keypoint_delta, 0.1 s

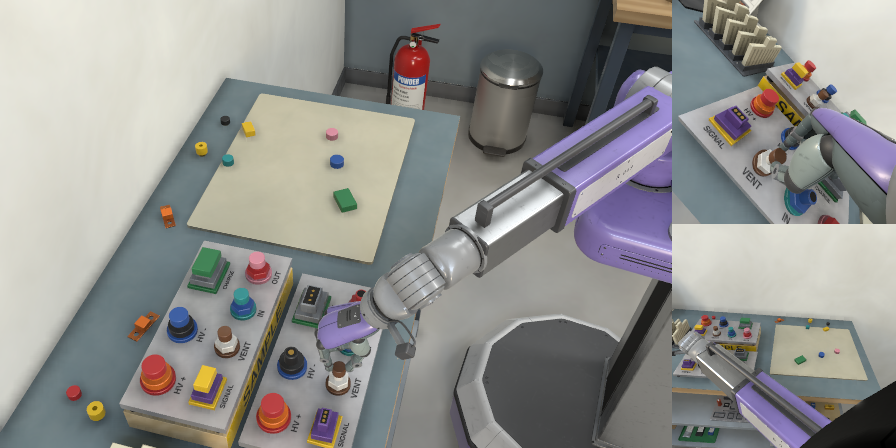R 15 1005 639, 2 100 -1, -100 2 3, 1, tips 15 33 122, 16 65 123, 7 33 70, -8 29 64, -17 31 57. Base. Camera 1086, 1 72 69, 100 -1 0

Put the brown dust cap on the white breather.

R499505500496500500505500500t502513495i502487497m500500500r500500500l501500500 B500500500
